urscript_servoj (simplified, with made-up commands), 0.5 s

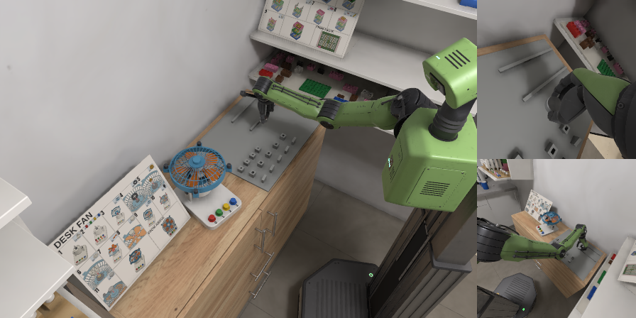R joints 37 33 57 -97 73, 523 -518 893, -6 21 -98, -11 -97 -20, 30, tips 15 23 124, 23 69 126, 6 68 124, -10 42 56. Torso joints 756. Base. Camera 444 761 2041, 10 -66 -74, -99 -16 1
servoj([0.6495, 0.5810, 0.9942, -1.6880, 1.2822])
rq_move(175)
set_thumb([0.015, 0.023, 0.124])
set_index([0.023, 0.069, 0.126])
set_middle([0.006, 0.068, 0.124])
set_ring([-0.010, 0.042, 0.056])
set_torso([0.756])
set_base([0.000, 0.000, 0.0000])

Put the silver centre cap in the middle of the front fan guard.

servoj([0.7383, 0.3956, 1.1057, -1.6740, 0.8803])
rq_move(215)
set_thumb([0.017, 0.043, 0.119])
set_index([0.022, 0.057, 0.123])
set_middle([0.006, 0.061, 0.122])
set_base([0.000, 0.000, -0.0002])
